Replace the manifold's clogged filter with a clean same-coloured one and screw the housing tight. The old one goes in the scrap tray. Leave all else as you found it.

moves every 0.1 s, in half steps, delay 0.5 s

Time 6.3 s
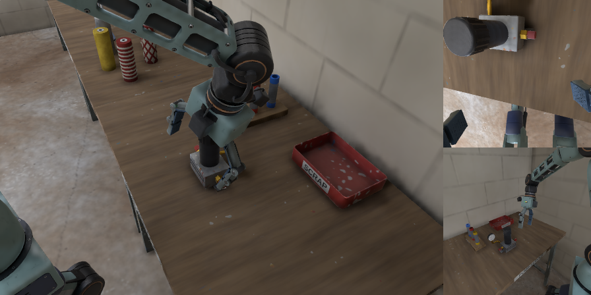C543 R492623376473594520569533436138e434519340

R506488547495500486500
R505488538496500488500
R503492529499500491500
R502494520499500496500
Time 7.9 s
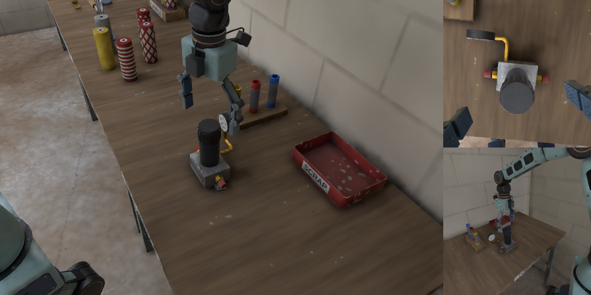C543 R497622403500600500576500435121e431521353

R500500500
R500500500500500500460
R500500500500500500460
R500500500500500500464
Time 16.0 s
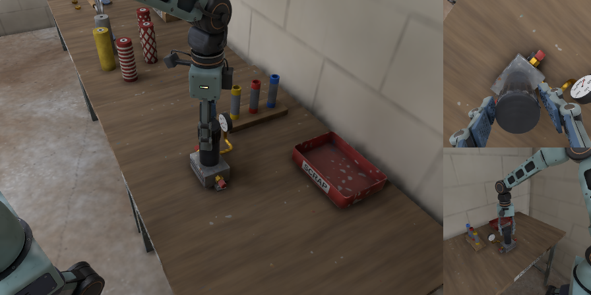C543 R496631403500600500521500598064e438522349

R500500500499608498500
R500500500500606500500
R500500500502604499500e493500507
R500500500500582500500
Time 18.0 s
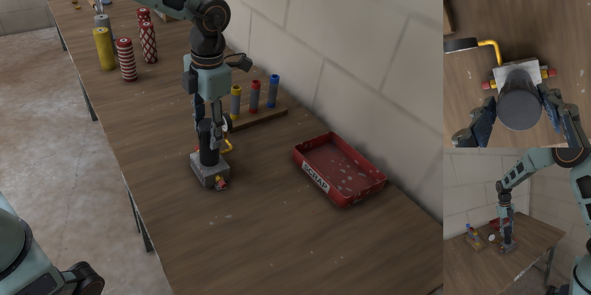C543 R496631403500600500553500415057e425523366

R498498504500392500500
R496498505500390500500
R496498505500390500500
R495498506500388500500
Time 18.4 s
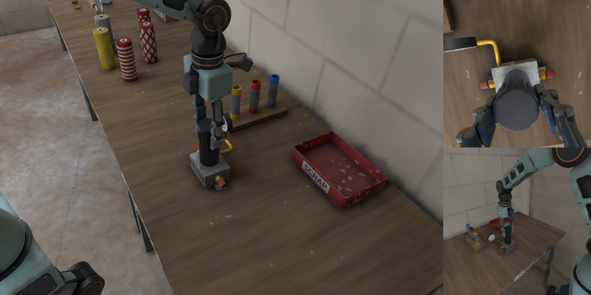C543 R496631402500600500560500420053e425523366

R495498506501392502500
R495498506501390502500
R492498506501390502500
R492498506501392502500
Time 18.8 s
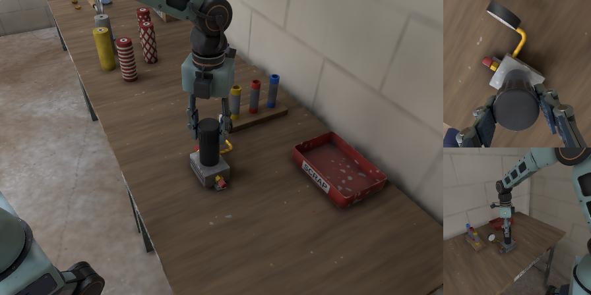C543 R497631402500600500599500485053e428523362

R491498504501390502500
R491498504499390503500
R489498502499388503500
R491498501499390503500
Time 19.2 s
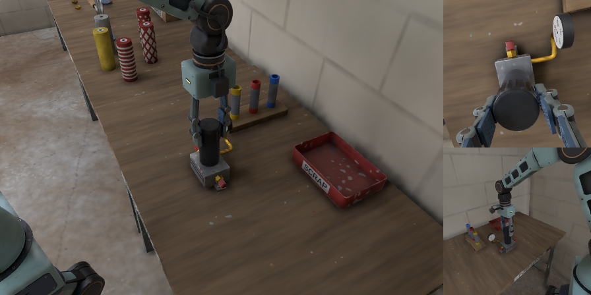C543 R497631402501600499584500554053e430522359

R490498500498388504500
R490498500498390504500
R492498498497390502500
R492496498498390501500
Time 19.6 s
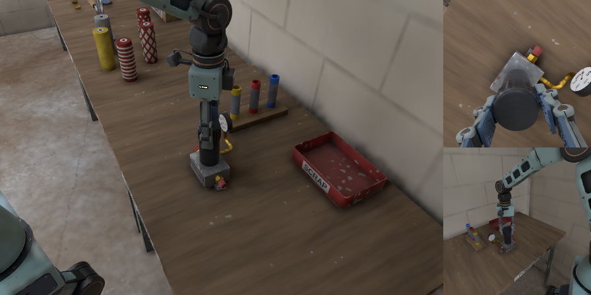C543 R497631403502600500507500600053e432522356

R493496497498390501500
R493496497498390501500
R495496496498392501500
R495496496498392501500
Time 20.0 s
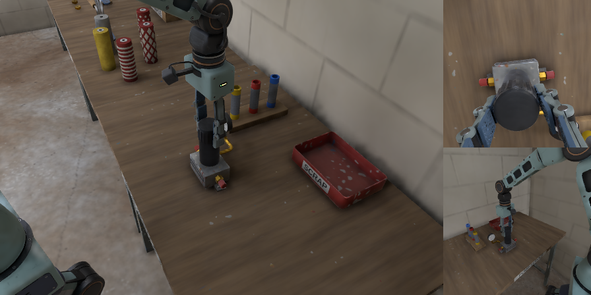C543 R497631403501600501432500573053e434522353

R497496495498390501500
R498496497498390501500
R498496497498390501500
R501496497498390501500
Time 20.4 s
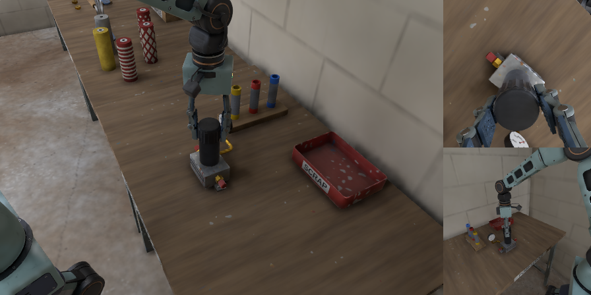C543 R497631404500600501400500499053e436522351

R501496497498392501500
R502496499497392499500
R500496500497392499500
R500496500500408500500
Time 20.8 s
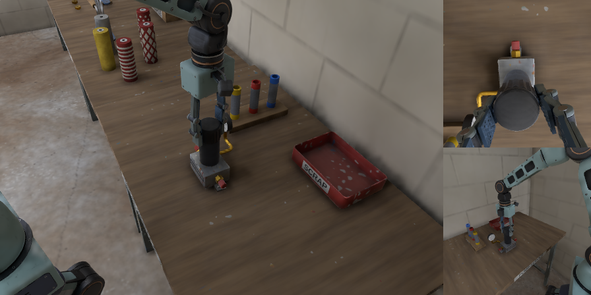C543 R496631403500600501425501434053e438522348

R501496502500434500500
R501496502500452500500
R501496502500456500500
R499498503500458500500e528510473
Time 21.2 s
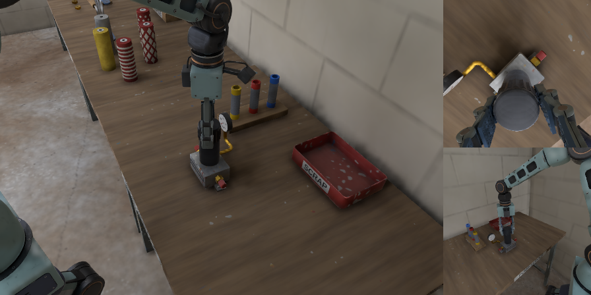C543 R496630403500600500508500400053e441523344

R499498503499470498500e535514463
R499496503500488500500
hold
R499498503502500499500
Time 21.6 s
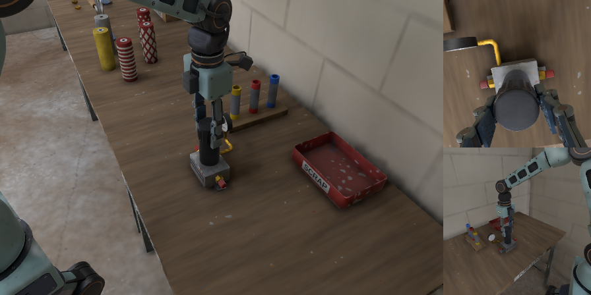C543 R496630403500600500560500420053e443524342

hold
R499498503500500500510
hold
hold
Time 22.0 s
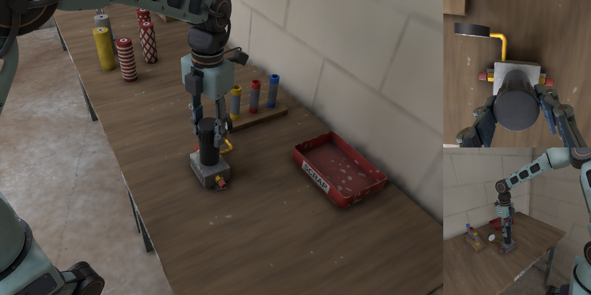C543 R496630403500600500576500435053e449526337

hold
hold
R500500500502530499500
R500500500502574499500
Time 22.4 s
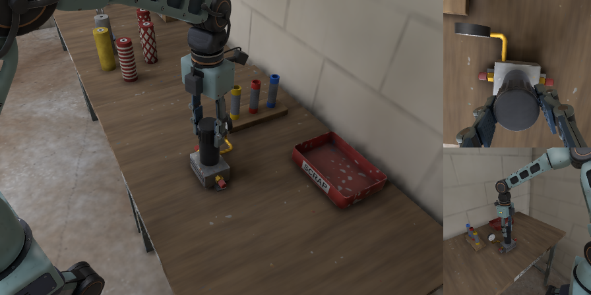C543 R496630403500600500576500435056e449526337

R498500501500600500500
R500502500500606500500
R500500500500606500500
R500500500500610500500
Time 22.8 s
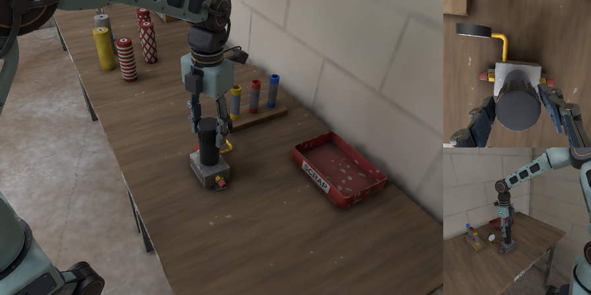C543 R496630403500600500576500435063e449526337

R500500500500608500500
R500500500502608499500
R500500500499608498500
R500500500499608498500
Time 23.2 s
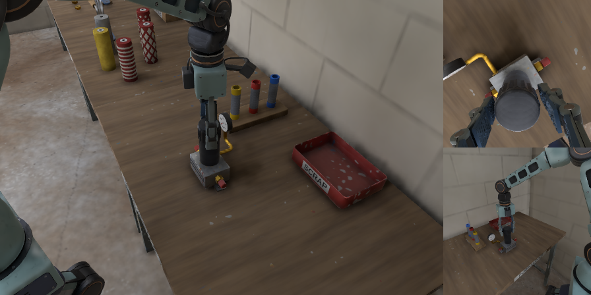C543 R496630403500600500520500402063e445524341

R498500501500608500500
R500500500500606500500
R500500500500606500500
R500500500500608500500
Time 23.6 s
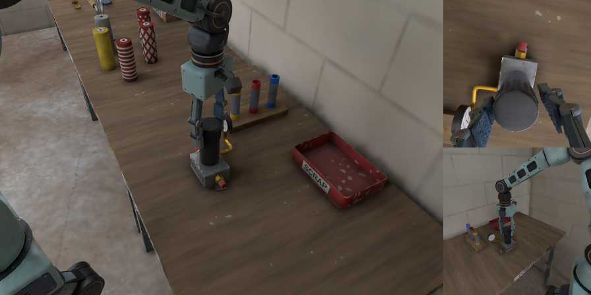C543 R496630403500600500433500426063e441523344

R499500498500608500500
R500500500500606500500
R500500500500608500500
R500500500499608498500
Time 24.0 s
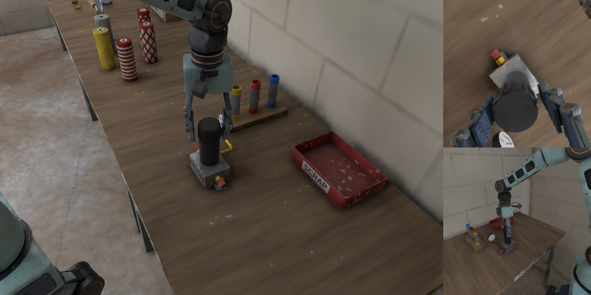C543 R496630403500600500400500499063e438522348

R500500500499606498500
R500500500500608500500
R500500500502608499500
R500500500500608500500
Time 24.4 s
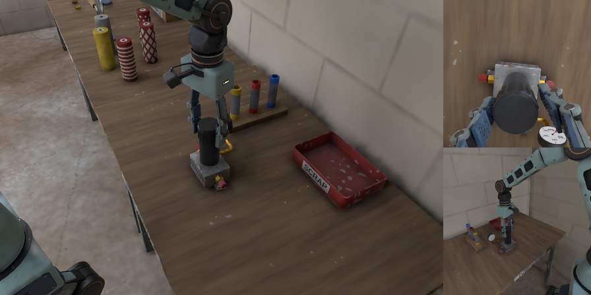C543 R496630403500600500431500572063e436522351

R498500501500608500500
R500500500500608500500
R500500500500608500500
R500500500500608500500
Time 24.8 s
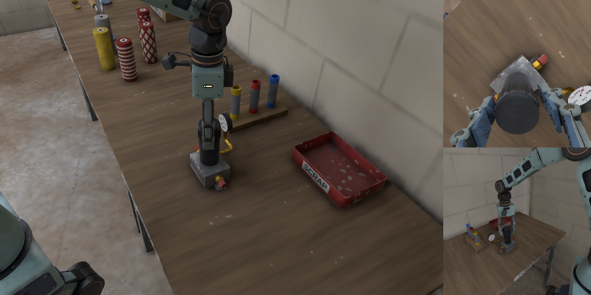C543 R496630403500600500506500600063e433522354

R500500500500608500500
R500500500500608500500
R500502500500608500500e494502509
R500502500500606500500
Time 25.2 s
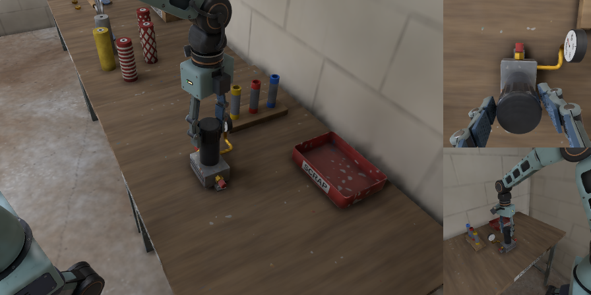C543 R496630403500600500577500563063e431522357

R500500500498588501500
R498500501498562501500
R500500500499546498500
R500500500499540498500
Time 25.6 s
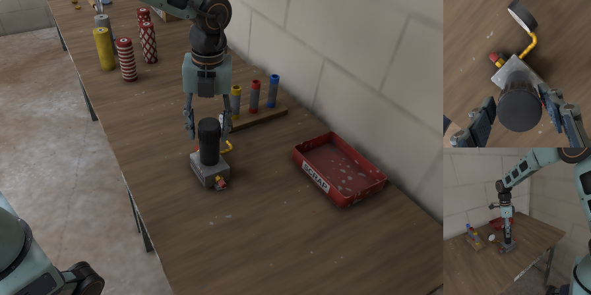C543 R496630403500600500600500496063e429522360

R500500500500538500500
R500502500500532500500e482506527
R500500500500518500500
hold
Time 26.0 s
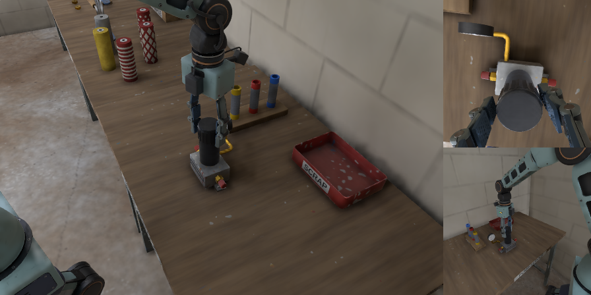C543 R496630403500600500574500433063e428522362

hold
R502500499500500500473
R500500500
hold
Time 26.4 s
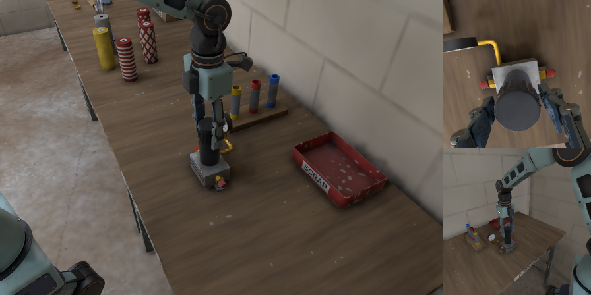C543 R496630403500600500554500416063e425523366

hold
hold
hold
R497500502500486500500
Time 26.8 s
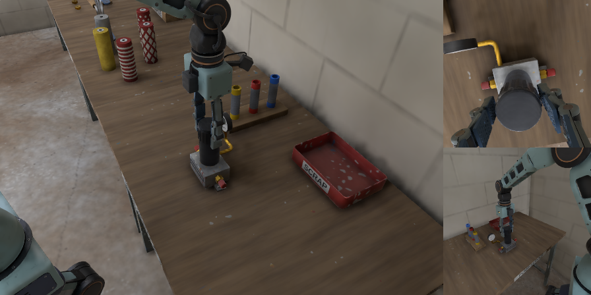C543 R496630403500600500553500415058e425523367

R497500502500444500500
R497500502501408502500
R497500502501392502500
R496500505501390502500
R496500505501388502500
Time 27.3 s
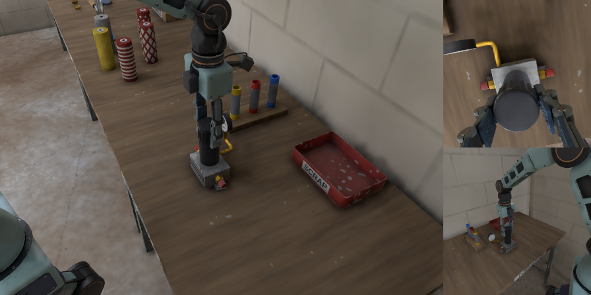C543 R497630403500600500553500415052e425523367

R495500503501388502500
R495500503501392502500
R493498505501390502500
R493498505501390502500
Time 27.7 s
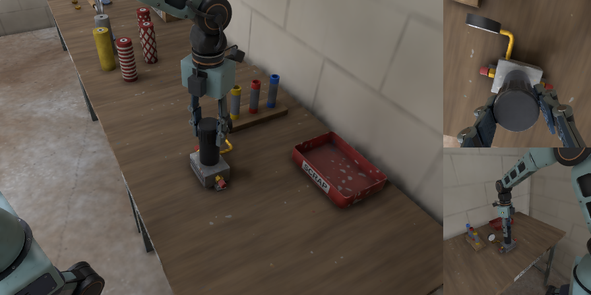C543 R497630402500600500591499458052e426523364

R493498505501388502500
R492498503499390503500
R492498503499388503500
R492498503498390501500
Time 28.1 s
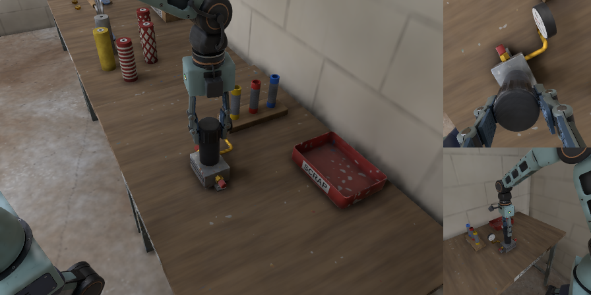C543 R497630402501600500593499538052e429522360

R491498501498390501500
R491498501499390503500
R493498500498390501500
R493498500498390501500
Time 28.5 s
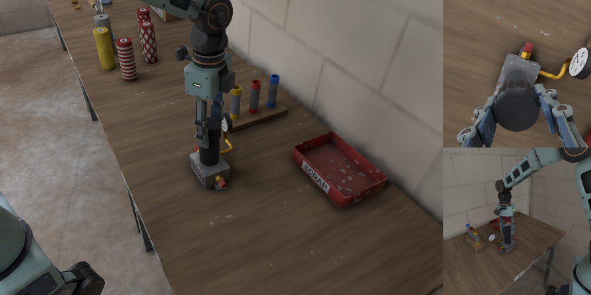C543 R497630403501600500535500594052e431522357

R493498500498390501500
R494498499498390501500
R494498499498392501500
R494498499498390501500
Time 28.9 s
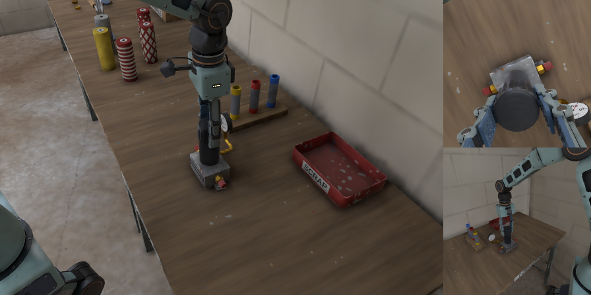C543 R497630403501600501455500590052e433521354

R496498498498388501500
R496498498498388501500
R496498498498392501500
R496498498498390501500
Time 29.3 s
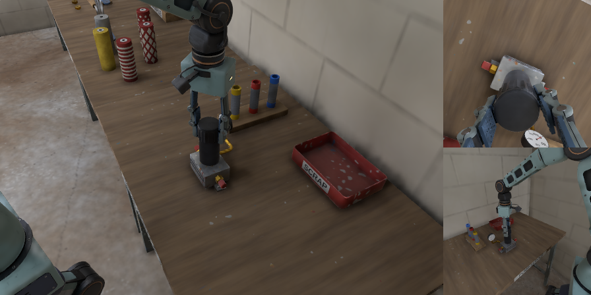C543 R497630403500600501404500528052e435522352

R499498498498392501500
R499498498498392501500
R499498498498392501500
R500498500497392499500
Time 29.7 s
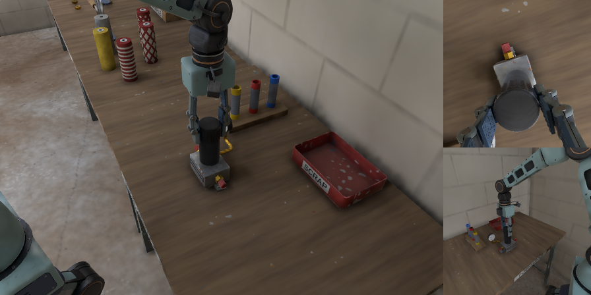C543 R496630403500600501414501449052e437522349

R500498500497400499500
R500498500497422499500
R498498501500448500500
R498498501500456500500
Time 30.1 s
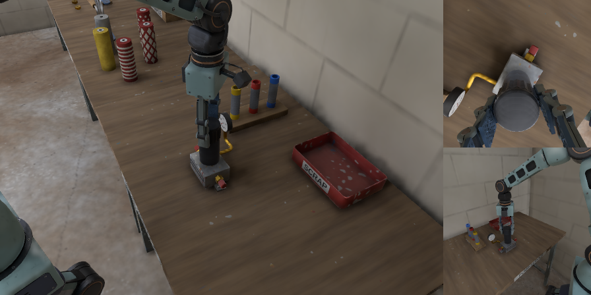C543 R496630403500600501480501402052e440522346

R498498501499456498500e518508480
R498498501499464498500e535516463
R498498501500480500500
hold
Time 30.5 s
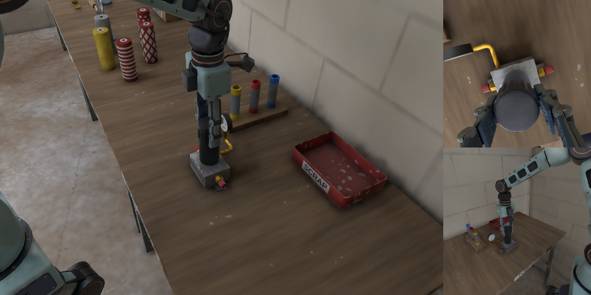C543 R496630403500600500549500413052e443523343

hold
R500500500500500500500
hold
hold
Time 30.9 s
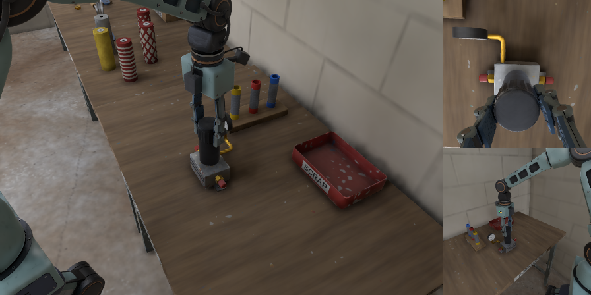C543 R496630403500600500574500433052e447525338

hold
R498500501500500500512
hold
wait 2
R502500499500508500500
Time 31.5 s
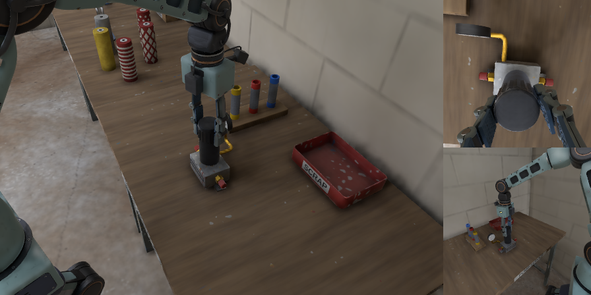C543 R496630403500600500576500435052e448526337

R500500500500546500500
R500498500500588500500
R498500501502606499500
R501500502502608499500
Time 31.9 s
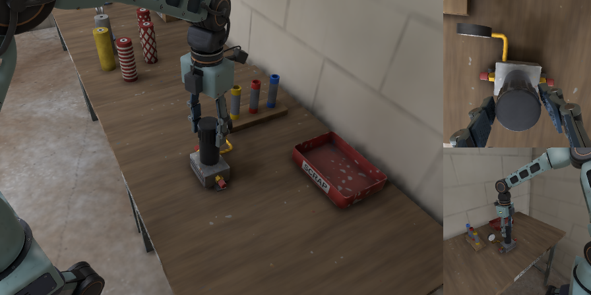C543 R496630403500600500576500435064e448526337

R500500500500608500500
R500500500500610500500
R500500500500608500500
R500500500500608500500
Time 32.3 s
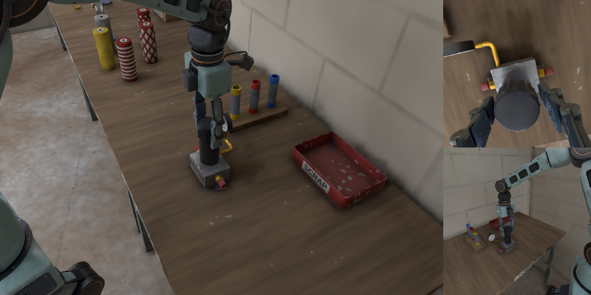C543 R496630403500600500540500409064e446525339

R500500500499608498500
R498500501499606498500
R500500500500606500500
R500500500500608500500
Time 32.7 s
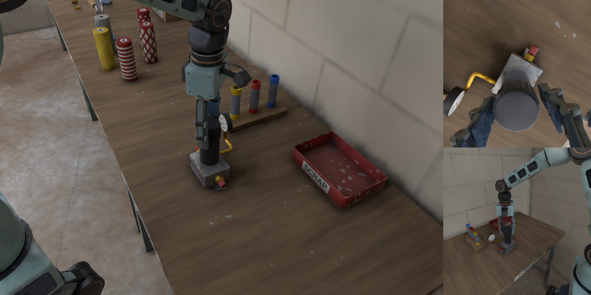C543 R496630403500600500460500408064e442523343

R500500500500608500500
R498500501500608500500
R500500500500608500500
R500500500500608500500
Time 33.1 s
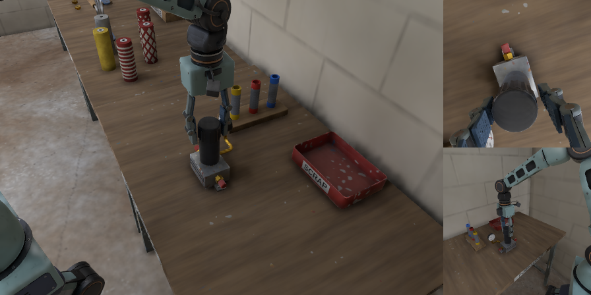C543 R496630403500600500406500466064e439522347

R500500500502608499500
R500500500500608500500
R500500500500608500500
R500500500500608500500
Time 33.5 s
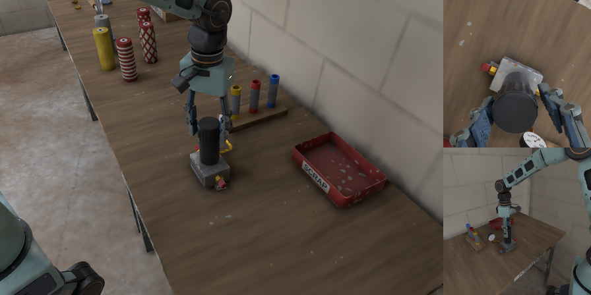C543 R496630403500600500411500546064e437522350

R500500500500606500500
R498500501500608500500
R498500501500608500500
R500500500500608500500
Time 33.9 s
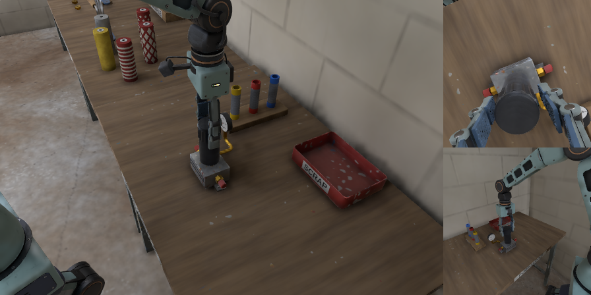C543 R496630403500600500474500596064e434522353

R502500499500608500500
R500500500500608500500
R498500501498606501500
R498502501498608501500
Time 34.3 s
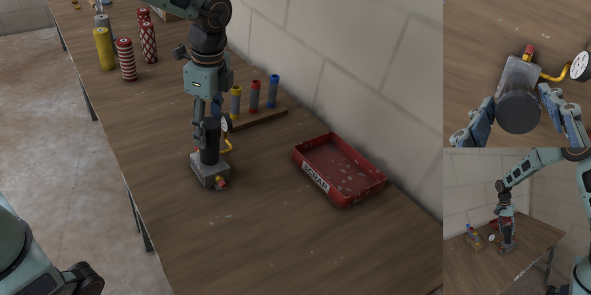C543 R496630403500600500552500585064e432522356

R500502500499608498500
R500500500499604498500
R500500500500578500500e496500505
R500500500500552500500
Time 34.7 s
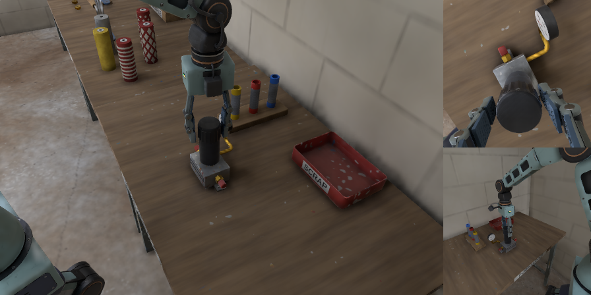C543 R496630403500600501596500529064e430522359

R502500499500542500500
R500500500500538500500
R500502500500538500500e486506522
R498500501500528500500e480508531
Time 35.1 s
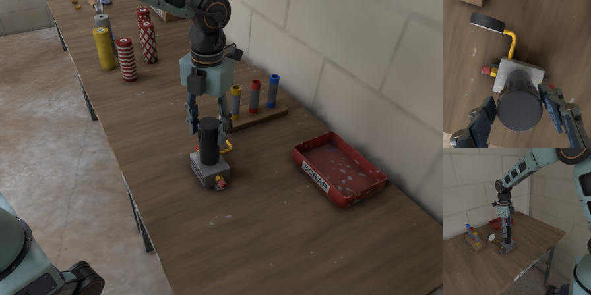C543 R496630403500600500583500445064e427522362

R499500503500512500500
R500500500
R501500497500500500472
hold
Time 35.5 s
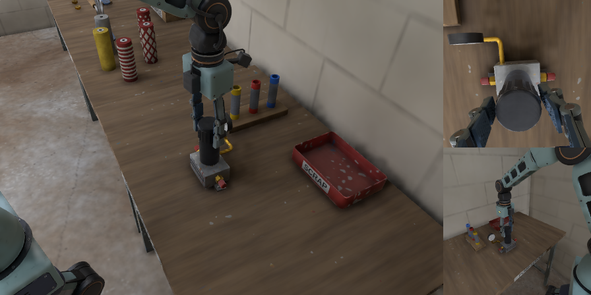C543 R496630403500600500561500421064e427522363

R500500500
hold
hold
R498500504500470500500
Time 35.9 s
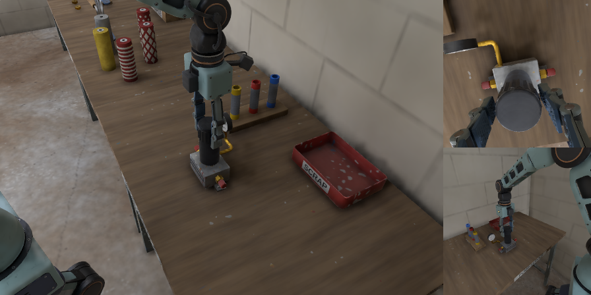C543 R496630403500600500553500415064e424523367

R498500504500426500500
R498500504500398500500
R498500504500392500500
R496498505500390500500
